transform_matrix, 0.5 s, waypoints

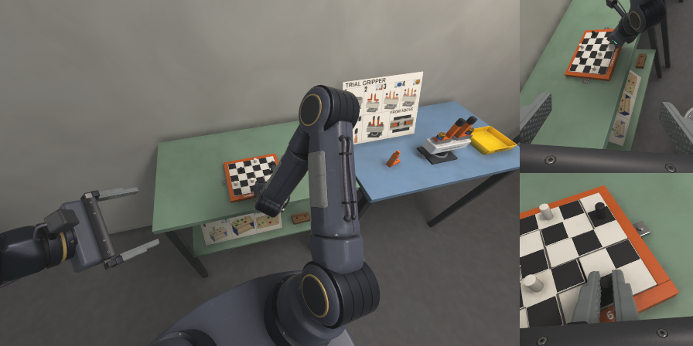R 483 -272 837, 68 -39 -62, -50 -87 0, 11. L 333 114 1115, 36 -72 -59, -90 -9 -43, 110. Camera 41 -30 1528, 57 -25 -78, -40 -92 0
right matrix: 0.538 -0.496 0.681 0.483 -0.310 -0.868 -0.387 -0.272 0.784 -0.003 -0.621 0.837; gripper: 0.011
left matrix: -0.255 -0.898 0.358 0.333 -0.684 -0.094 -0.723 0.114 0.683 -0.429 -0.591 1.115; gripper: 0.110

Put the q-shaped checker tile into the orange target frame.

right matrix: 0.539 -0.495 0.682 0.483 -0.310 -0.869 -0.386 -0.272 0.783 -0.003 -0.621 0.837; gripper: 0.027
left matrix: -0.256 -0.898 0.358 0.334 -0.684 -0.094 -0.723 0.114 0.683 -0.430 -0.590 1.115
